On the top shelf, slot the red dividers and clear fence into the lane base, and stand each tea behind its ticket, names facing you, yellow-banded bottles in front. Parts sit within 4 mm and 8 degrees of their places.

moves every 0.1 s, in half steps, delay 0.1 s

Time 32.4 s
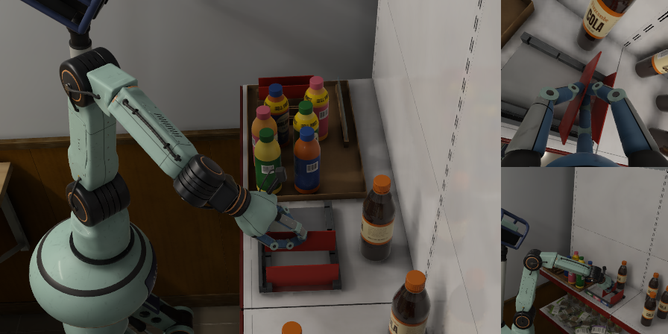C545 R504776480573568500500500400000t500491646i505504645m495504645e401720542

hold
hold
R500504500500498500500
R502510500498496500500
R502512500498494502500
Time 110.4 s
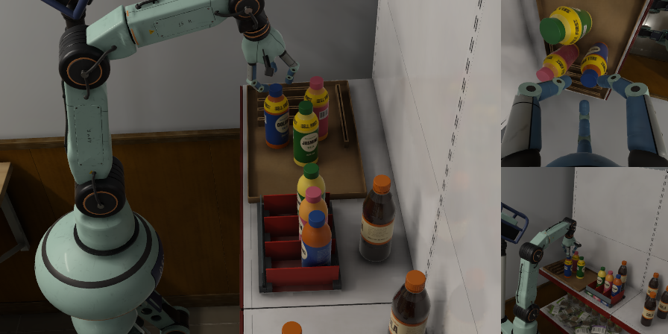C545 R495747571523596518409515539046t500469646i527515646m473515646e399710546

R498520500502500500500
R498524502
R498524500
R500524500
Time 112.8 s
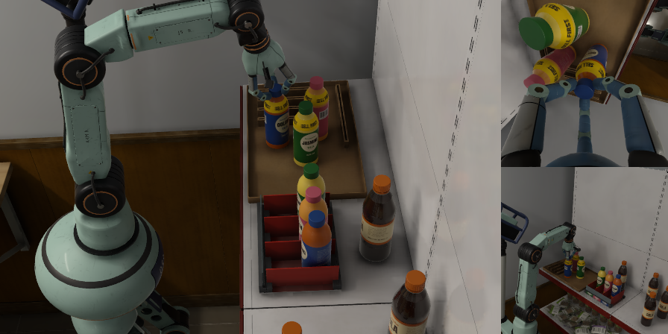C545 R495754571523596518409514539026t500479646i519511646m483510646e398710546

R500462488495510507500t500522488i473484482m525484482
R498454472497520505500t500524487i470482479m528483480
R496448450498534502500t500525486i469482478m529482479
R493444434498546502500
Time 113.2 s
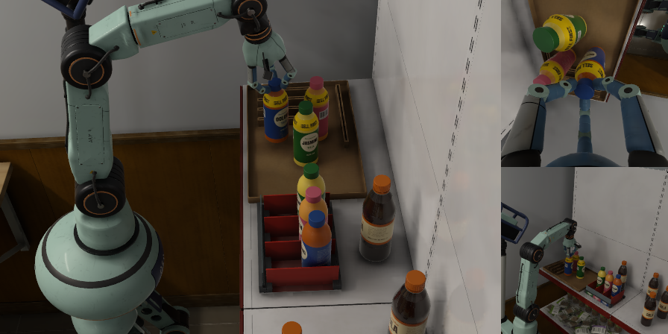C545 R495746567521597514413512548025t500479646i519511646m484510646e400710546

R493454432498546500500
R497468442500540500500
R499478455500532500500
R501486463498526500500
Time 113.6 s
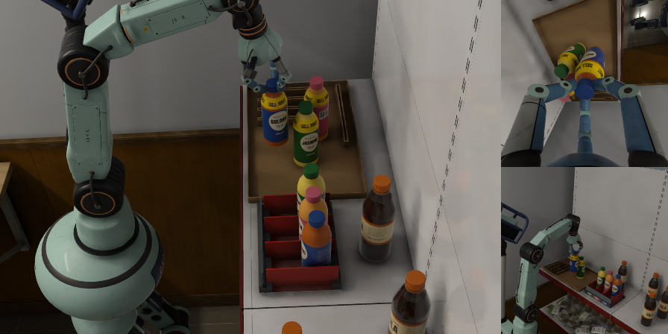C545 R494737553523597507433511573025t500480646i519511646m484510646e400710546

R499488455498532500500
R499488445500540500500
R500492447500538500500
R501496453498532500500
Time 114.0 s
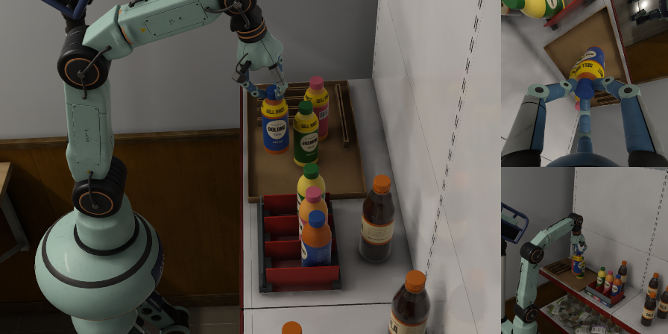C545 R494735543524597501453511588025t500480646i519511646m484510646e400710545

R500498457498530500500
R500496451500536500500
R500498431500550500500
R500498410498562500500i468481477m528481479
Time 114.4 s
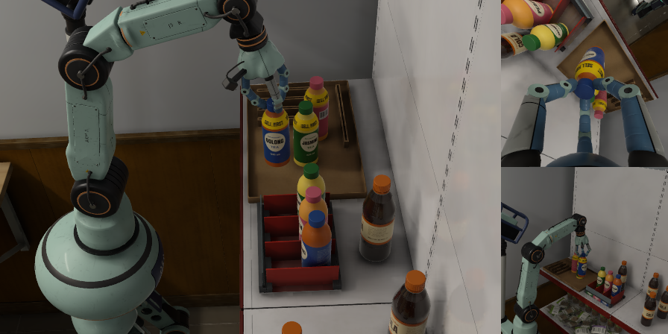C545 R494735532523597495478511597025t500480646i519511646m484510646e402710545

R502498398498570500500
R503498391498576500500
R502500387498578500500
R502500387498576500500
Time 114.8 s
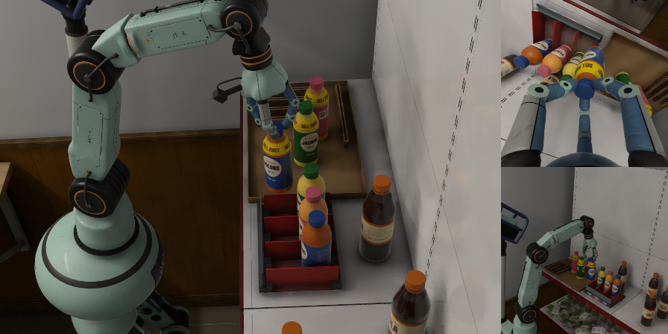C545 R495735510517597484530511595025t500480646i518511646m484510646e411712541

R503500391498568500500
R504502395498564500500
R503502402498554500500
R502504410498542500500
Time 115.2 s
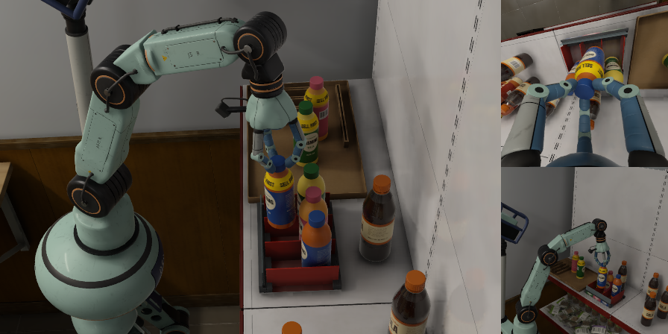C545 R495735486507597478572511568025t500480646i518511646m484510646e424718531

R502504430498530500500
R501502453498522500500
R500498478498512500500
hold
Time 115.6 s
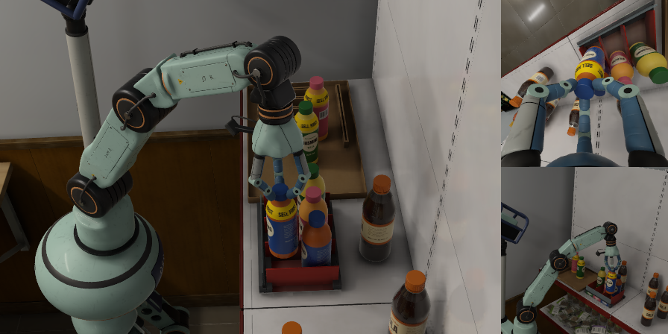C545 R496736473502597476585511551025t500480646i518511646m484510646e432723523

Rm528482480
R500498502
R500500500500500500500
R504506499502506502500
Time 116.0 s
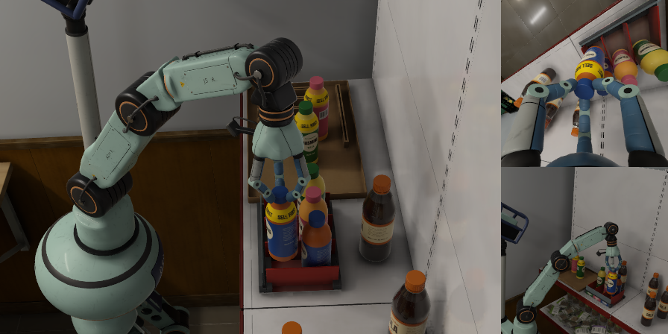C545 R496736472501597476585511551025t500480646i518511646m484510646e432723523

R507512496503512504500
R507518496
R504520499
R498522502502502500500
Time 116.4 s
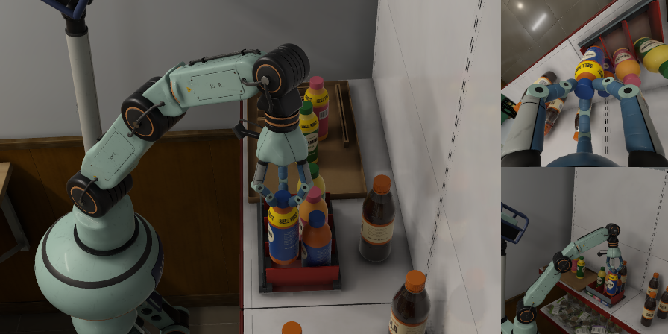C545 R497739471498597477588512546025t500480646i518511646m483510646e434725522

R501528504
R504534501500500500500
R504536501
R500530502
